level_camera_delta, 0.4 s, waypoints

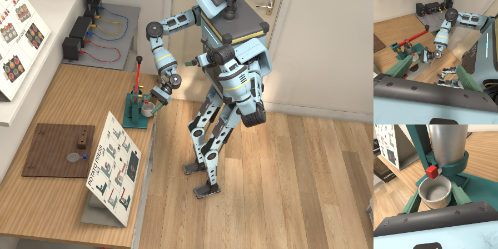R -57 1481 1628, -64 41 -65, -72 -1 70, 71. L 160 1089 1550, -44 63 65, 80 -5 59, 110. Base. Camera 1533, 7 70 72, 100 -10 0

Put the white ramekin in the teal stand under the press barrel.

R470502499500500500491 L500500500 B500500500
